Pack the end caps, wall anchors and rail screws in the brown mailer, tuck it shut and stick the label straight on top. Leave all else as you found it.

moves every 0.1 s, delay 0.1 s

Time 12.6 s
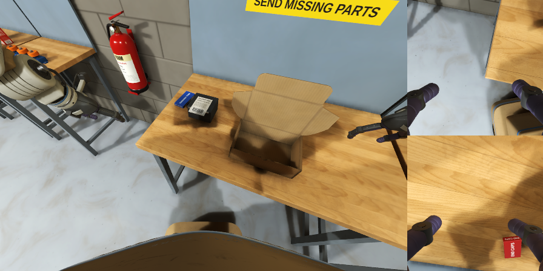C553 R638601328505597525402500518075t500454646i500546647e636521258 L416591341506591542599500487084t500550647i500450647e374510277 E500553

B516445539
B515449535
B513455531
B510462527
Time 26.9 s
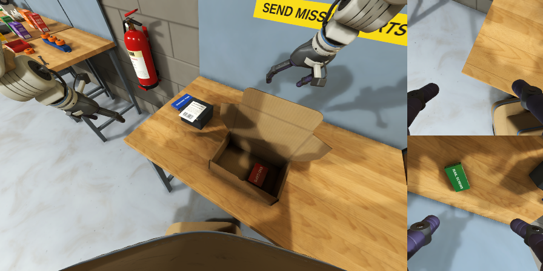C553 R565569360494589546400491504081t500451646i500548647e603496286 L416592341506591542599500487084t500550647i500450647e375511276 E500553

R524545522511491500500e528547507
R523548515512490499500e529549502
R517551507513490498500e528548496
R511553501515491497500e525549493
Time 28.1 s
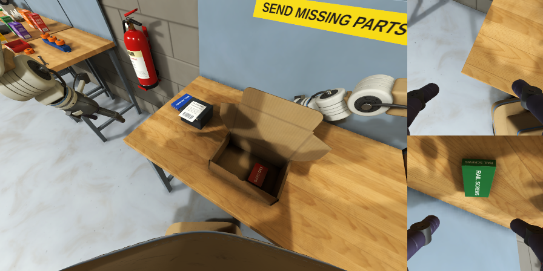C553 R577607369484571569402500478081t500451646i500548647e620528284 L416591341506591542599500487084t500550647i500450647e375510276 E500553

R499499499
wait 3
R497512507
R495525515
R493533520501499500500
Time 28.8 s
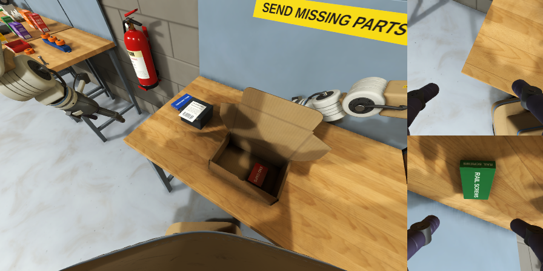C553 R576613373484571569402500478081t500451646i500548647e617532288 L416591341506591542599500487084t500550647i500450647e375510276 E500553

R493535521
R494533519
R495529516e474522514
R497522512
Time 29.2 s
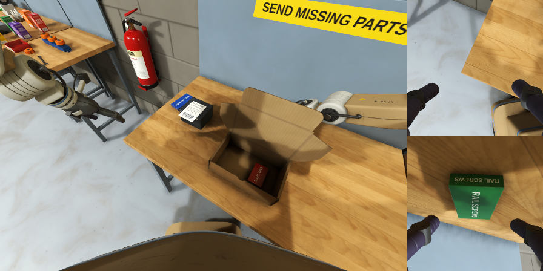C553 R573627381484571569403500477081t500451646i500548647e607543294 L416591341506591542599500487084t500550647i500450647e375510276 E500553

R498515509
R499508504
hold
hold
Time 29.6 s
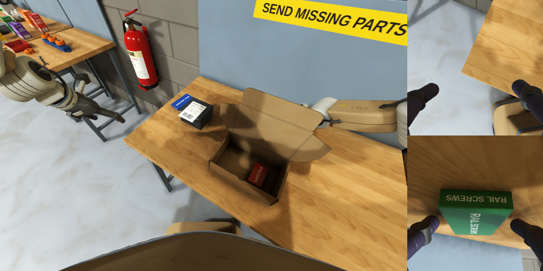C553 R573632384484570569403500477081t500451646i500548647e604547295 L416592341506591542599500487084t500550647i500450647e375511276 E500553

hold
hold
hold
R501498499
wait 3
Rt500513500i500488500
hold
Ri500488500
Rt500500499i500498500
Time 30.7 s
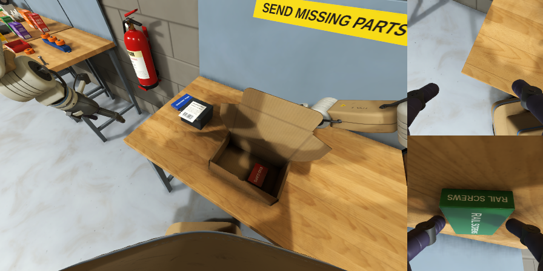C553 R573632384484570569403500477060t500462646i500539647e604547295 L416592341506591542599500487084t500550647i500450647e375511276 E500553

Rt500504499i500493499
Rt500504500i500495500
Ri500495500
Rt500501500
Rt500505499i500491498
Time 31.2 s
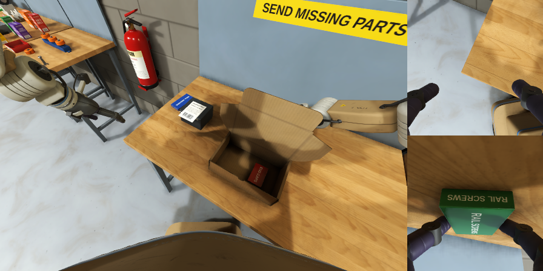C553 R573632384484570569403500477050t500466646i500532646e604547295 L416592341506591542599500487084t500550647i500450647e375511276 E500553

Rt500509498i500486497
Rt500509498i500485496
Rt500511498i500484497
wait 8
R502493495
R503484489e514493493
R504472482e522485489
